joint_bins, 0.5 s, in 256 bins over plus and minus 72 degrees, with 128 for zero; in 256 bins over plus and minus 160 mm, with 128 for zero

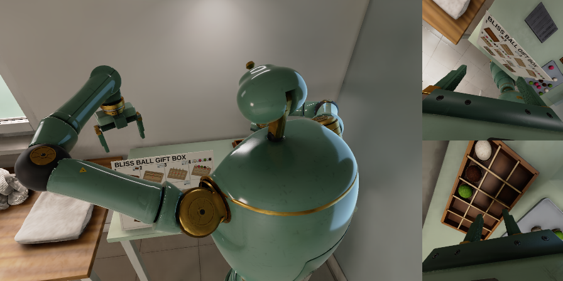R joints 64 65 -77 92 -131 90 73, 448 -414 87, 1 -2 -100, -95 -31 -1, 42. L joints 137 51 -112 101 160 -121 88, 425 277 433, 0 0 -100, 0 -100 0, 110. Torso joints 415. Base. Camera -248 383 891, 66 -44 -61, -58 -81 -3

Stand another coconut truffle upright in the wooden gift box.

114 145 127 176 116 124 163 98 128 128 128 128 128 128 128 255 128 128 128 128
